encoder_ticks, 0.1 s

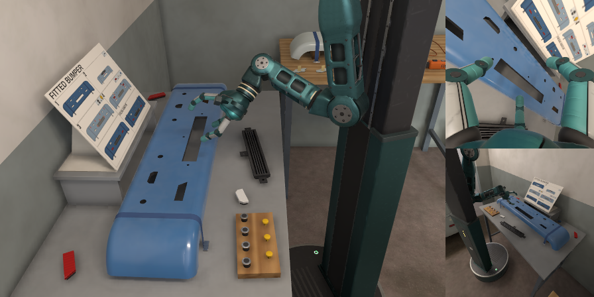R joints 48 -21 132 47 -92 38, 378 -137 245, 73 -34 -59, -19 -93 30, 103, tips 0 -60 152, 52 30 153, -52 30 153. Torso joints 837. Base. Camera 530 885 845, -16 -81 -56, -97 23 -6
2590,1815,3549,2587,999,2478,103,0,-60,152,52,30,153,-52,30,153,837,0,0,2048

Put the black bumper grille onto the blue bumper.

2594,1814,3550,2589,996,2475,103,0,-60,152,52,30,152,-52,30,152,837,28,-1,1980
